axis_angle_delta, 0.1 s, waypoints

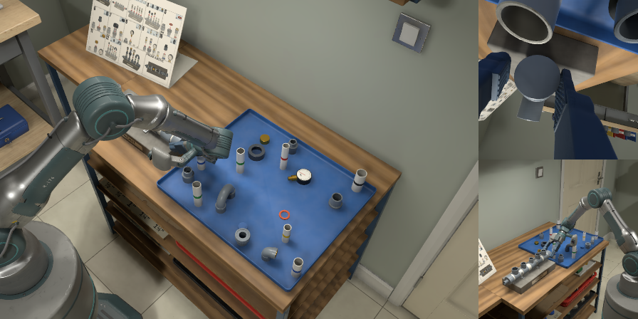R 590 -51 77, 6 76 -64, -100 8 -1, 56. Base. Camera -79 -778 1209, 51 37 -78, 59 -81 1

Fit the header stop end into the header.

position: -0.1 0.1 0.0; rotation: -0.30 0.16 -0.94 0.2; gripper: 6.2
base: 0.0 0.0 -0.1
